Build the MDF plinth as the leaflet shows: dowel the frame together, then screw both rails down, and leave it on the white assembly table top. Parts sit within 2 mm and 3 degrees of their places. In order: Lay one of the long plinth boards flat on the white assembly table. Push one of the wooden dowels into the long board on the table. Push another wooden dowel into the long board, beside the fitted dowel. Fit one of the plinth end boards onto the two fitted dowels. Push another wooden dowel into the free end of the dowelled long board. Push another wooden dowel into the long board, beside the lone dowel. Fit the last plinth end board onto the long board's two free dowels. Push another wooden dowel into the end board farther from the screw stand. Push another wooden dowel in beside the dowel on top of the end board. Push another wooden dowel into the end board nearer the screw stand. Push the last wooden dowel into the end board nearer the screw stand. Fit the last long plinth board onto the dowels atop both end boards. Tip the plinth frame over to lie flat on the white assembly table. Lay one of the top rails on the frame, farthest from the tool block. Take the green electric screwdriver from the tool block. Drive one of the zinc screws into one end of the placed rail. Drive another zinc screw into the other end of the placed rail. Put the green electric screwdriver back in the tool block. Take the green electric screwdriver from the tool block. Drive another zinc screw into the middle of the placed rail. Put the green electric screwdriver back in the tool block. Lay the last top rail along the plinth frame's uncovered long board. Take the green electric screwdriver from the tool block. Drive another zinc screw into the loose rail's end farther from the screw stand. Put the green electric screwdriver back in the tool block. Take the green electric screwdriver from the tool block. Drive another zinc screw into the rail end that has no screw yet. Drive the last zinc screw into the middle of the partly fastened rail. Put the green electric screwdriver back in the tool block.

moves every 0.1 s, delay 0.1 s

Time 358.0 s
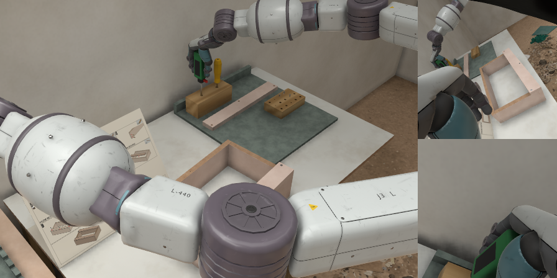C539 R494721617500600501441499581035t513531652i534583654m510588655e618640563 L438666411499600500441500419051t521478653i530407655m506407655e514614337

R499519500e495510494
R500512499e496507497
R501508500e498504498
hold
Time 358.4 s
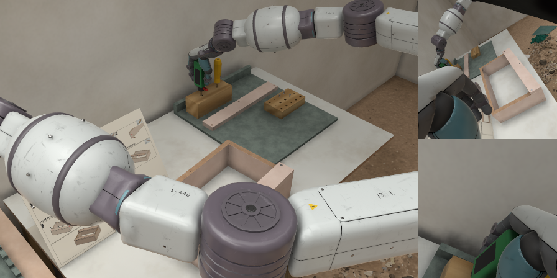C539 R493729617499600501441499581035t512531652i534583654m510588655e616644561 L438666411499600500441500419051t521478653i530407655m506407655e514614337

hold
hold
hold
Rt506535489i498484495m498479492
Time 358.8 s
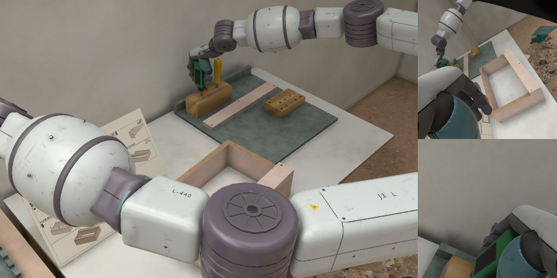C539 R493729617499600501441499581034t512531652i534583654m510588655e615644560 L438666411499600500441500419051t521478653i530407655m506407655e514614337

Rt502517496i499493498m499490497
Rt500499500i500501500m500499500
R500502500m500501500
R500501500i500501500
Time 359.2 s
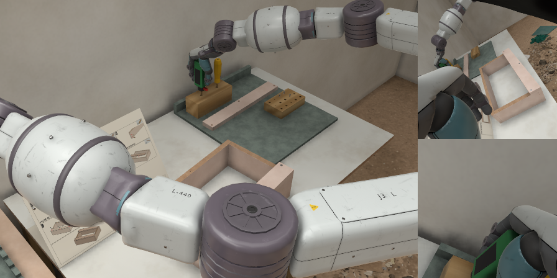C539 R493729617499600501441499581037t511529652i534584654m511589655e615644561 L438666411499600500441500419051t521478653i530407655m506407655e514614337

R500500500t501500500i500501500m500501500
Rt501499500i500502500m500501500
R500499500t502495500i500506500m500505500
Rt507491500i500509500m499509499
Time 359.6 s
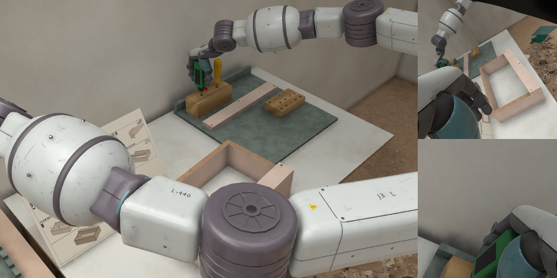C539 R493729617499600501441499581041t512527652i534586654m511591655e616644561 L438666411499600500441500419051t521478653i530407655m506407655e514614337

R500498500t508490501i500511500m499510499
Rt507490501i499511500m499510500
R500497500i499508500m499506500
R501490500m499502500
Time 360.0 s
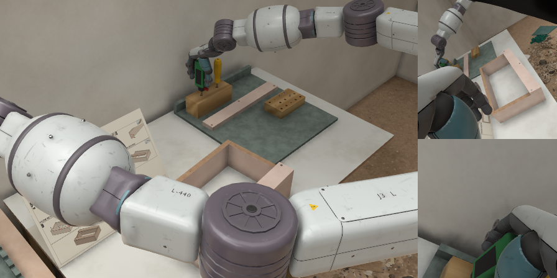C539 R493728617499600501441499581064t520516653i534599654m510602655e616644561 L438666411499600500441500419051t521478653i530407655m506407655e514614337

R500479500i500502500m500499500
R500466500m500499500
R500456499t501500500
R500450500e508473509
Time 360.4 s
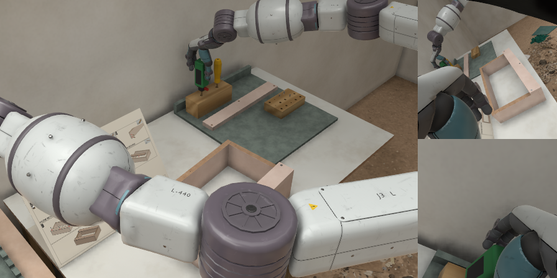C539 R493717617499600501441499581068t521514653i533602654m509603654e618640563 L438666411499600500441500419051t521478653i530407655m506407655e514614337

R502450500500500500500e509472509
R513461501e519478514
R526475505499499500500e531485519
R540496509499498500500e542494522
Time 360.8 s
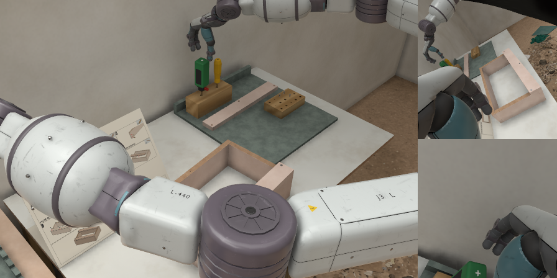C539 R497698617499600502441498581068t521514653i533602654m509603654e624629568 L438666411499600501441500419051t521478653i530407655m506407655e514614337

R547510511499498500500e548500523
R550518511499498500500e549504521
R549523511499497499500e547507518
R544525513499496499500e542508513
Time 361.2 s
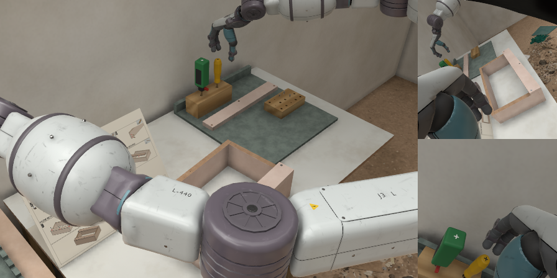C539 R517703621499600501439498579068t521514653i533602654m509603654e644628577 L439666412500600500441500419051t521478653i530407655m506407655e514614337

R539532514499495499500e535511509
R530540514499495500500e524515505
R522547513499495500500e514518502
R518550511500495500500e508519500
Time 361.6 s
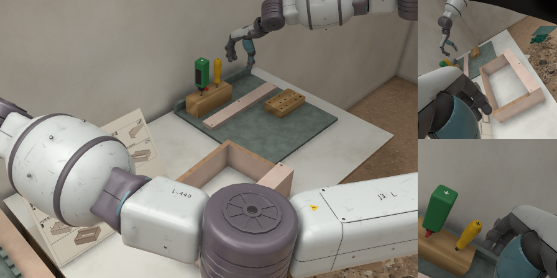C539 R533718626499600500433499574068t521514653i533602654m509603654e659633581 L439666411499600501441500419051t521478653i530407655m506407655e514614337

R517550509500495500500e506520499
R514547506500496500500e503519498
R512544503500498500500
R506534501500499500500
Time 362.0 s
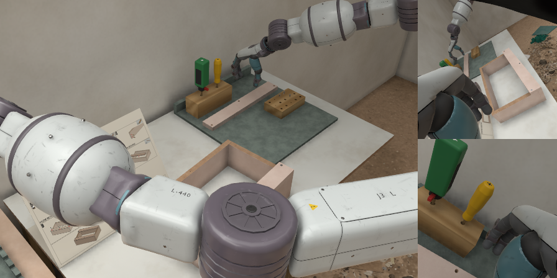C539 R539739630500600500428500569068t521514653i533602654m509603654e661641580 L438666411499600500441500419051t521478653i530407655m506407655e514614337

R502522501
R500511500
hold
hold
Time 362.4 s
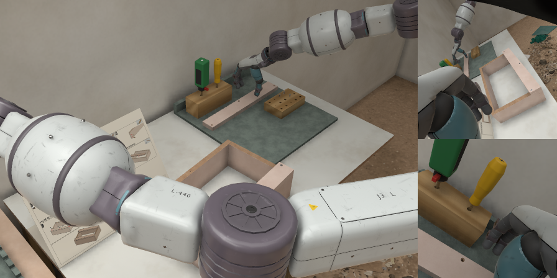C539 R541747630500600500428500569068t521514653i533602654m509603654e660646579 L438666411499600500441500419051t521478653i530407655m506407655e514614337

R500500499
R500503499
R501511500
R501518500
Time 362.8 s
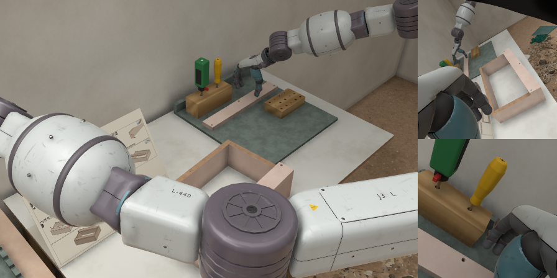C539 R540748630500600500428500569068t521514653i533602654m509603654e660646579 L438666411499600500441500419051t521478653i530407655m506407655e514614337

R501521500
R500517500
R500514501e494504497
R500512500
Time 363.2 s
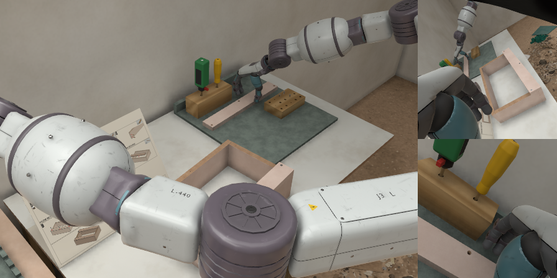C539 R541756630500600500428500569068t521514653i533602654m509603654e658651578 L438666411499600500441500419051t521478653i530407655m506407655e514614337

R500510500
R501510499
R500506500
hold
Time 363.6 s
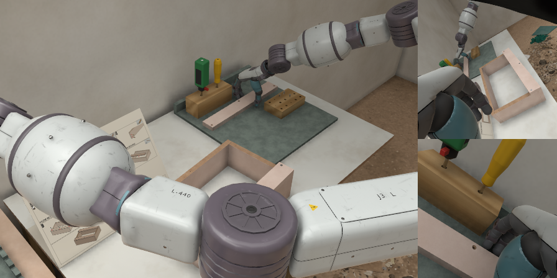C539 R541761630500600500428500569068t521514653i533602654m509603654e656653577 L438666411499600500441500419051t521478653i530407655m506407655e514614337

hold
hold
hold
hold
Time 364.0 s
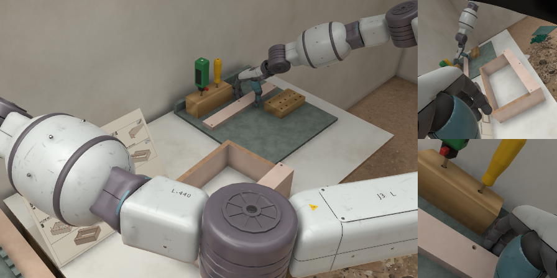C539 R541761630500600500428500569068t521514653i533602654m509602654e656653577 L438666411499600500441500419051t521478653i530407655m506407655e514614337

hold
R501501501
hold
hold
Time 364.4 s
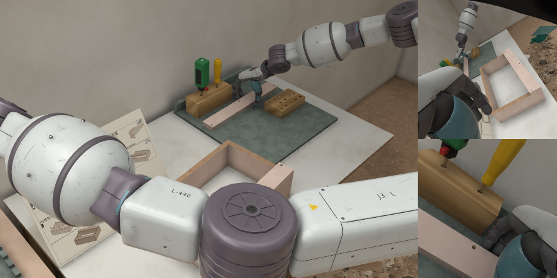C539 R541761630500600500428500569068t522514653i533602654m509602654e656653577 L438666411499600500441500419051t521478653i530407655m506407655e514614337

hold
Rt500503500i500497500m500497500
Rt500505500i500495500m500495500
hold
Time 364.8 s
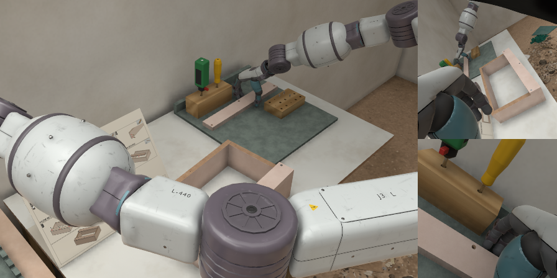C539 R541761630500600500428500569066t522514653i533600654m509602654e656653577 L438666411499600500441500419051t521478653i530407655m506407655e514614337

Rt500505500i500495500m500495500
Rt500504500i500495500m500495500
Rt500504500i500495500m500495500
Rt500504500i500495500m500495500
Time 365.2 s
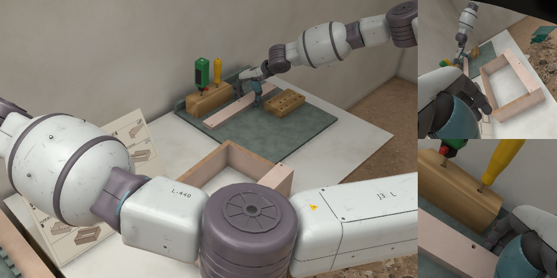C539 R541761630500600500428500569056t522518653i533595655m509595654e656653577 L438666411499600500441500419051t521478653i530407655m506407655e514614337

Rt500504500i500501500m500495500
Rt500505500m500495500
Rt500504500i500498500m500499500
Rt501521496i499489498m500491497
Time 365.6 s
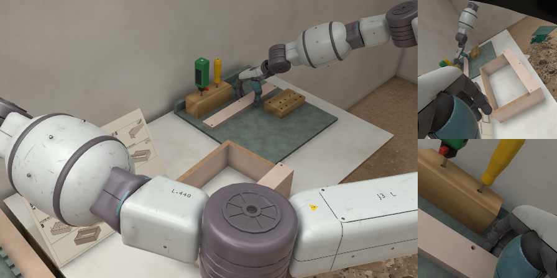C539 R541761630500600500428500569053t522520653i534594655m509591655e656653577 L438666411499600500441500419051t521478653i530407655m506407655e514614337

Rt503536491i498481496m499484494
Rt504543487i498479495m499480493
hold
Rt504543487i498478495m499478493
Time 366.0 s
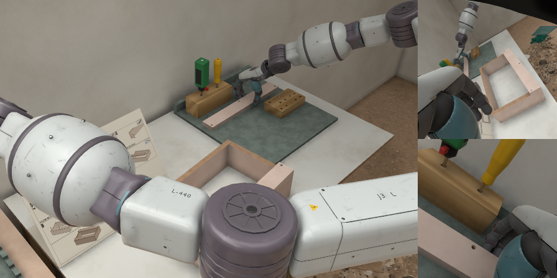C539 R541761630500600500428500569048t522523653i533591654m509591654e656653577 L438666411499600500441500419051t521478653i530407655m506407655e514614337

hold
hold
R499492500
R500482499
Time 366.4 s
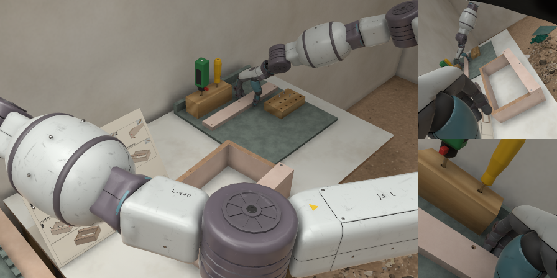C539 R541761630500600500428500569047t522523653i533590654m509590654e656653577 L438666411499600500441500419051t521478653i530407655m506407655e514614337

R500470498
R500465492500499500500
R500466477499498500500e515480507
R498470461499498500500e516481507
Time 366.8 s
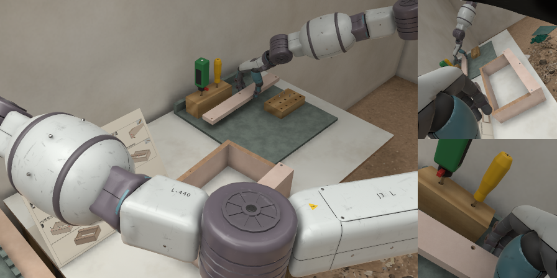C539 R541748628500600500427500569047t522523653i533590655m509590654e661648579 L438666411499600500441500419051t521478653i530407655m506407655e514614337

R497476452500498500500e513487505
R495484448e508493503
R489486448499499500500e499496500
R485490447e490499498
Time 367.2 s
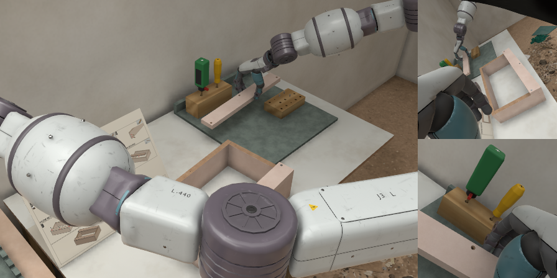C539 R539739607499600501426499567047t522523653i533590654m509590654e667642581 L438666411499600500441500419051t521478653i530407655m506407655e514614337

R479492449e482501497
R475495450e476503495
R474495451499499500500e473503494
R473491451e473501493
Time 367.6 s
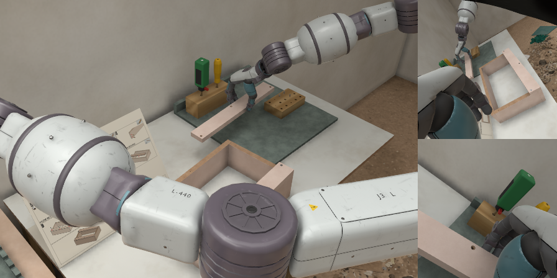C539 R529736585500600500425500566047t522523653i533590655m509590654e660642580 L438666411500600500441500419051t521478653i530407655m506407655e514614337

R477493450e472503491
R478494449e471504490
R478493450e471502490
R480495449e470503488
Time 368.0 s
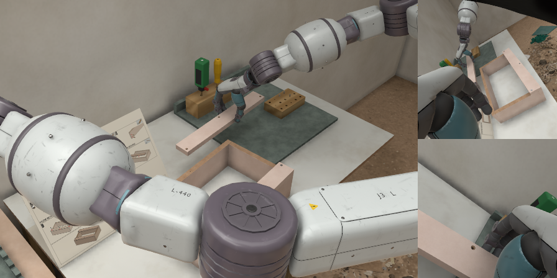C539 R518732564499600500425500566047t522523653i533590655m509590654e648643576 L438666411499600500441500419051t521478653i530407655m506407655e514614337

R480494449e470503487
R480491449500499500500e469502486
R481495448e468504484
R481495449499499500500e468504482
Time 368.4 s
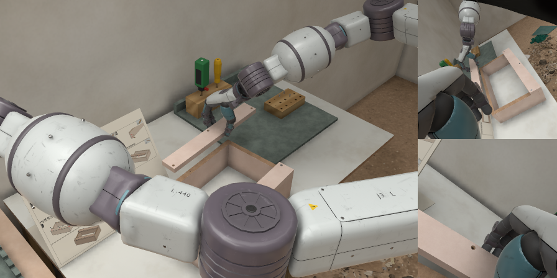C539 R509730541500600500425500566047t522523653i533590655m509590654e634644571 L438666411500600500441500419051t521478653i530407655m506407655e514614337

R480493449499498501500e468502481
R482496449500498500500e468503479
R483500451e468506477
R484502456e472506478
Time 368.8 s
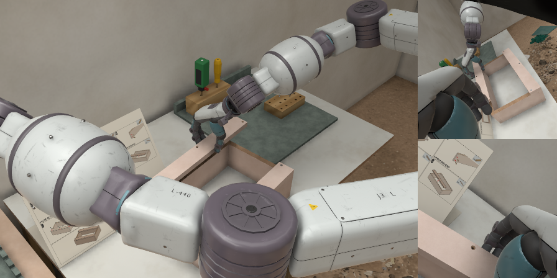C539 R501729519500600500423500564047t522523653i533590655m509590654e619646563 L438666411500600500441500419051t521478653i530407655m506407655e514614337

R490510472e483508485
R497516489e493510492
R500510499499500501500
hold
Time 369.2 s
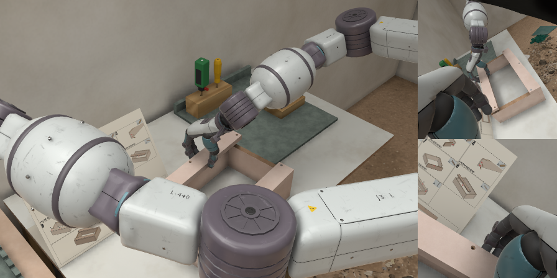C539 R497734509500600500423500564047t522523653i533590655m509590654e611650556 L438666411500600500441500419051t521478653i530407655m506407655e514614337

hold
hold
hold
Rt503543487m499479493
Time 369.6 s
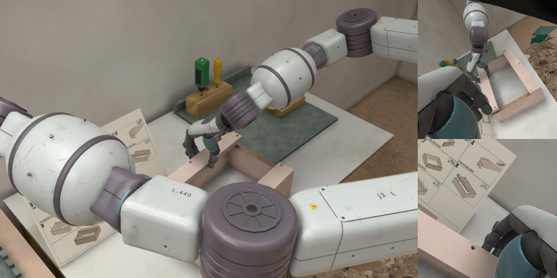C539 R497733509499600499423500564047t522523653i533590655m509590654e611650556 L438666411499600500441500419051t521478653i530407655m506407655e514614337

R500502500499499501500t502537490i499481496m499482494
R500507500498499502500t501532492i499484496m499485495
R500510500498499502500t501528494i500486497m500486496
R500509499t501526494i499487497m500487496
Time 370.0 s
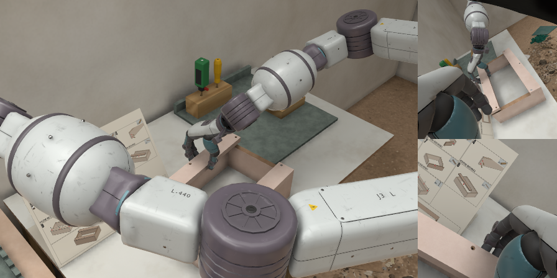C539 R497736509498600498422500563048t521522653i533590655m509590654e612651556 L438666411499600500441500419051t521478653i530407655m506407655e514614337

R499507499t501524495i499488498m500488497
R499506499t501523496i499489498m499489497
R500504500t501522496i499490498
hold
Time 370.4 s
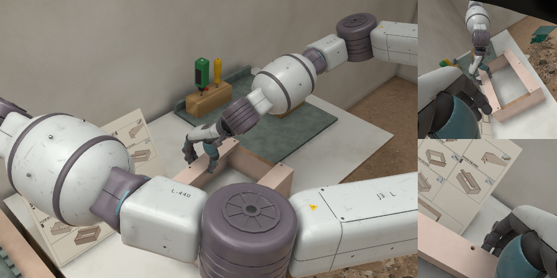C539 R496738509497600497422500563048t521522653i534590655m509590654e612654556 L438666411499600500441500419051t521478653i530407655m506407655e514614337

Rt501521496m499490497
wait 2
R501499500
R501497500t502520496i499491498
R500496501500502501500
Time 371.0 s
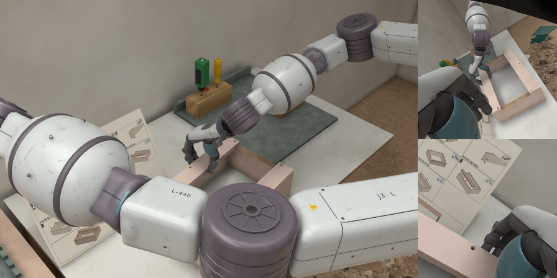C539 R496738509497600497422500563048t521522653i533590655m509591654e612654556 L438666411500600500441500419051t521478653i530407655m506407655e514614337

R500496501500503501500
hold
R500500499500499500500
R500502500e499497500
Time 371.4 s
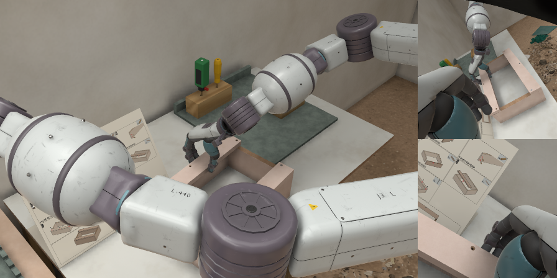C539 R497738509497600498424499565049t521522653i533590655m508590654e612654556 L438666411499600500441500419051t521478653i530407655m506407655e514614337

R500503500
R500502500
R501502500
R501502500
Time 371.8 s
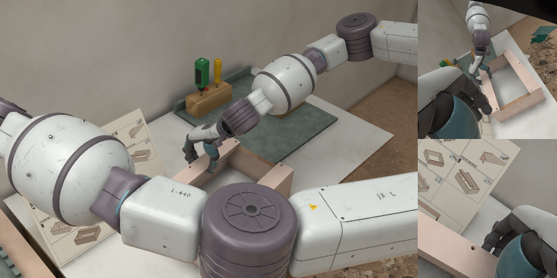C539 R496739509497600498423499564048t521522653i533591655m508590654e612653556 L438666411499600500441500419051t521478653i530407655m506407655e514614337

hold
hold
R500499500
R500496500
R500496500500499500500
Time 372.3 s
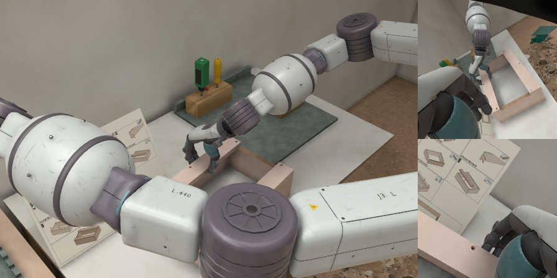C539 R497739509497600498423499564048t521522653i533591654m508590654e612654556 L438666411499600500441500419051t521478653i530407655m506407655e514614337

R500496500500498500500
R500498500
R500500500500501500500
R500502500
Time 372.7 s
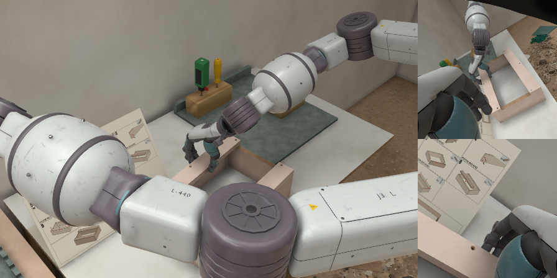C539 R497738509497600498422499563048t521522653i533591654m508590654e613653556 L438666411499600500441500419051t521478653i530407655m506407655e514614337

R500503500
R500502500
R500502500
hold
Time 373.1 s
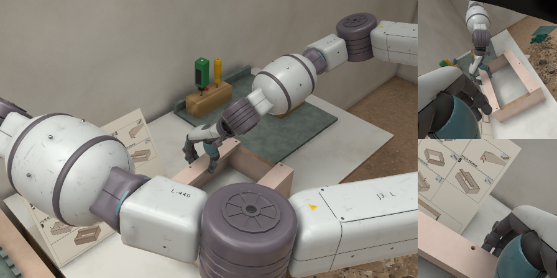C539 R497739509497600498423499563049t521522653i533590654m508590654e612654556 L438666411499600500441500419051t521478653i530407655m506407655e514614337

hold
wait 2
R500500500
hold
hold
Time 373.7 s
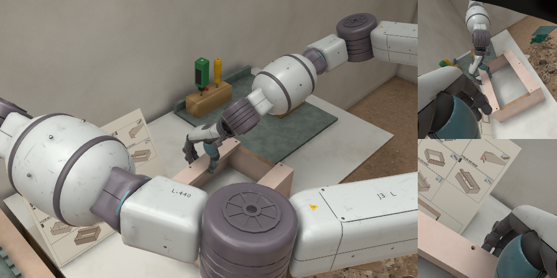C539 R497739509497600498423499564048t521522653i533590654m508590654e612654556 L438666411499600500441500419051t521478653i530407655m506407655e514614337

hold
R500499500
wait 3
R500500500t501514498i500493499m500494498
R500501500t500504500i500498500m500498500
R500502500t500499500i500501500m500501500
hold
Ri500501500m500501500
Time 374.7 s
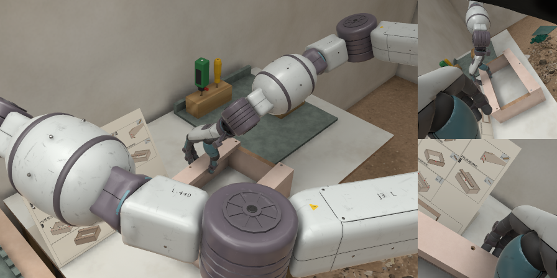C539 R496739509497600498423499564051t521520653i533592655m509592654e612654556 L438666411499600500441500419051t521478653i530407655m506407655e514614337

Rt500499500i500501500m500501500
R500501500t500497500i500504500m500503500
Rt500493500i500508500m500509500
Ri500508500
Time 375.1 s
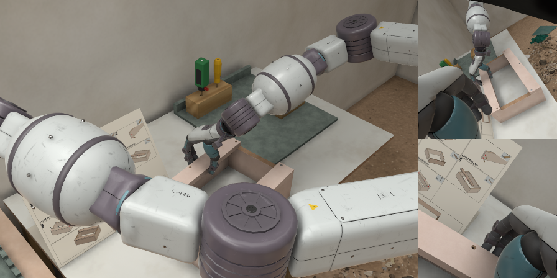C539 R497739509497600498423499564056t521518653i533594655m509594654e612654556 L438666411499600500441500419051t521478653i530407655m506407655e514614337

Rt500497500
hold
Rt500501500
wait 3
R500499500
hold
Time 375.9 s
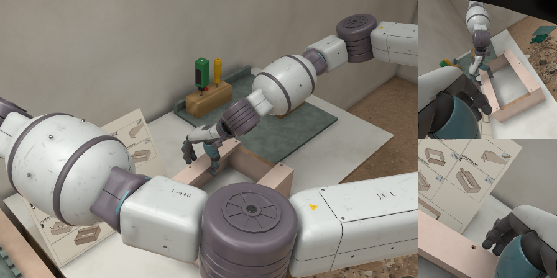C539 R497739509497600498423499564067t521514653i533601655m509601654e612654556 L438666411499600500441500419051t521478653i530407655m506407655e514614337

hold
hold
R500489500
R500478501
R499471507e502483507
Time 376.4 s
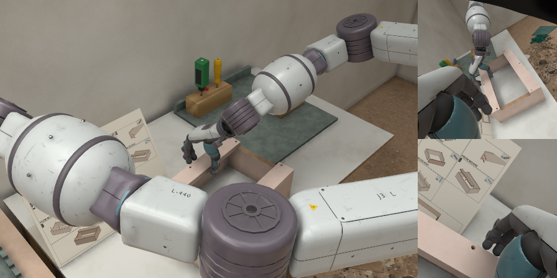C539 R497738509497600498423499564067t521514653i533601655m509601654e612654556 L438666411500600500441500419051t521478653i530407655m506407655e514614337

R500472515e505482509
R499475531500501500500e511483513
R499479545500502500500e516485515
R499482551e518487516
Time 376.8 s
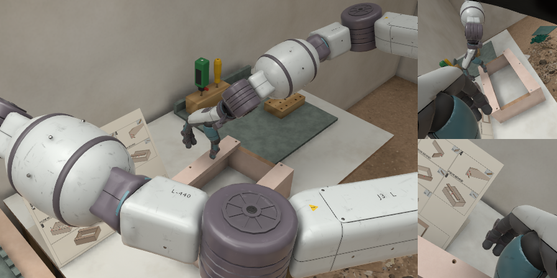C539 R496725516497600498423499564067t521514653i533601655m509601654e615646560 L438666411499600501441500419051t521478653i530407655m506407655e514614337

R498481553500501500500e518487514
R499481552500502499500e516487512
R498481551e514488511
R498483551501502500500e513490510
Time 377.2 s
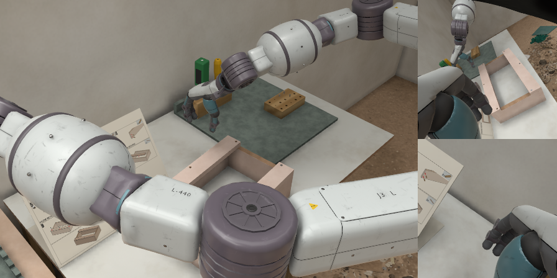C539 R496717539498600498425500566067t521514653i533601655m509601654e623640566 L438666412499600500441500419051t521478653i530407655m506407655e514614337

R498483552501502500500e512490508
R497481552501502500500e510489507
R498482551e508490505
R499484551501502500500e506492504
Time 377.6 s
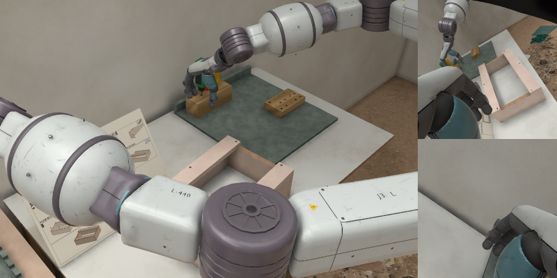C539 R495709561498600499426499568067t521514653i533601655m509601654e628636570 L438665411499600501441500419051t521478653i530407655m506407655e514614337

R496480551501502500500e504491503
R497483551501502500500e501493501
R497486552501502500500e499495500
R496483553501502500500e497493499
